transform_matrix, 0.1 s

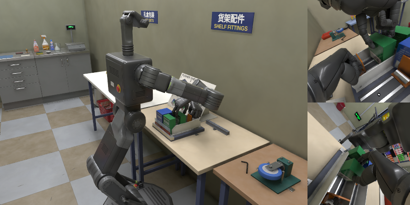R 291 -76 126, -6 26 -96, -100 0 6, 37, tips 16 19 124, 24 71 125, 6 71 126, -10 43 56, -22 42 51. L 387 -72 66, -40 -9 -91, 18 97 -17, 0, tips 21 -44 80, 17 -48 125, 6 -44 74, -10 -40 66, -22 -39 60. Base. Camera -544 -1227 786, 45 81 -37, 87 -50 -2
right matrix: -0.018 -0.998 -0.057 0.291 -0.965 0.002 0.261 -0.076 -0.260 0.060 -0.964 0.126; gripper: 0.037; thumb: 0.016 0.019 0.124; index: 0.024 0.071 0.125; middle: 0.006 0.071 0.126; ring: -0.010 0.043 0.056; little: -0.022 0.042 0.051
left matrix: -0.898 0.183 -0.399 0.387 0.236 0.968 -0.087 -0.072 0.370 -0.172 -0.913 0.066; gripper: 0.000; thumb: 0.021 -0.044 0.080; index: 0.017 -0.048 0.125; middle: 0.006 -0.044 0.074; ring: -0.010 -0.040 0.066; little: -0.022 -0.039 0.060
base: 0.000 0.000 0.000

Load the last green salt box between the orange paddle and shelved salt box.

right matrix: -0.019 -0.998 -0.056 0.292 -0.965 0.003 0.261 -0.077 -0.261 0.059 -0.964 0.125; gripper: 0.023; thumb: 0.017 0.042 0.119; index: 0.023 0.060 0.123; middle: 0.006 0.060 0.122
left matrix: -0.903 0.179 -0.391 0.388 0.229 0.970 -0.084 -0.074 0.364 -0.166 -0.916 0.055; index: 0.012 -0.075 0.128; ring: -0.010 -0.040 0.067; little: -0.023 -0.039 0.061
